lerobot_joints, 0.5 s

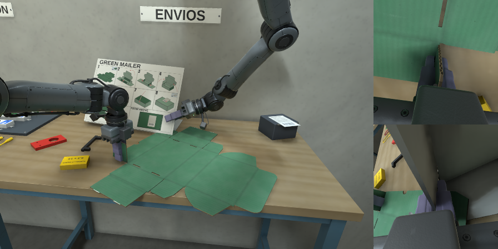R joints 25 47 -77 70 -8 39 61, 418 -190 64, 30 87 -39, 74 -47 -49, 7. L joints -8 14 -44 96 -21 -79 -79, 243 38 19, 1 -2 -100, -57 82 -2, 7. Torso joints 689. Base. Camera -491 109 435, 85 -36 -38, -38 -92 3
{"right_j1.pos": 25.1, "right_j2.pos": 47.5, "right_j3.pos": -76.5, "right_j4.pos": 69.7, "right_j5.pos": -8.4, "right_j6.pos": 38.6, "right_j7.pos": 61.4, "right_grip.pos": 8, "left_j1.pos": -8.2, "left_j2.pos": 13.5, "left_j3.pos": -43.9, "left_j4.pos": 96.2, "left_j5.pos": -21.3, "left_j6.pos": -78.6, "left_j7.pos": -79.0, "left_grip.pos": 7, "t1.pos": 688.9, "forward.pos": 0.0, "left.pos": 0.0, "turn_left.pos": 0.0}

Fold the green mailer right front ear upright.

{"right_j1.pos": 25.8, "right_j2.pos": 48.1, "right_j3.pos": -76.9, "right_j4.pos": 68.6, "right_j5.pos": -8.4, "right_j6.pos": 39.5, "right_j7.pos": 60.4, "right_grip.pos": 0, "left_j1.pos": -8.1, "left_j2.pos": 13.1, "left_j3.pos": -42.2, "left_j4.pos": 95.4, "left_j5.pos": -22.6, "left_j6.pos": -79.7, "left_j7.pos": -80.3, "left_grip.pos": 0, "t1.pos": 688.7, "forward.pos": 0.0, "left.pos": 0.0, "turn_left.pos": 0.0}
